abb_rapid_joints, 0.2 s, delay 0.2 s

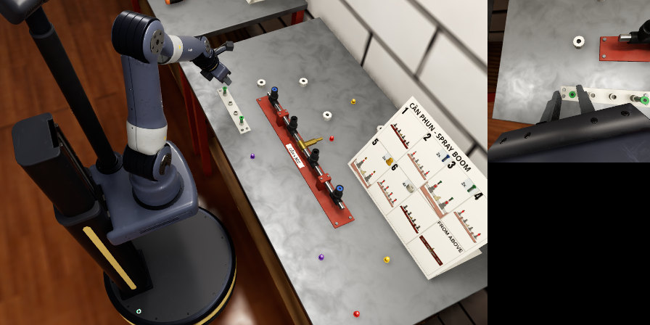R joints -44 21 108 -23 28 -137, 403 275 87, 43 16 -89, 33 -94 0, 32. Torso joints 473. Base. Camera 57 -695 1130, 22 50 -84, 92 -40 0
MoveAbsJ [-44.1,20.6,107.9,-23.3,28.2,-137.1], vmax, fine, tool0;
g_MoveTo 31.9;
Set_torso [472.8];
Set_base [0.0,0.0,0.0];

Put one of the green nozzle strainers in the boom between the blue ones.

MoveAbsJ [-43.8,23.8,109.4,-27.0,24.0,-133.1], vmax, fine, tool0;
Set_base [0.1,-0.1,0.0];
